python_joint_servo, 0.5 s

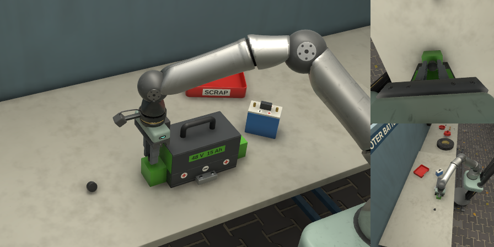R joints -22 51 42 76 -35 66 -25, 468 450 925, 0 0 -100, 100 5 0, 24. Torso joints 493. Camera -519 916 1918, 68 -39 -63, -45 -89 6
arm.servo_j([-0.387, 0.882, 0.741, 1.326, -0.604, 1.158, -0.435])
arm.gripper.move(0.024)
torso.move(0.493)

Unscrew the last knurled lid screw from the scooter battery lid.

arm.servo_j([-0.305, 0.943, 0.913, 1.348, -0.753, 1.210, -1.200])
arm.gripper.move(0.019)
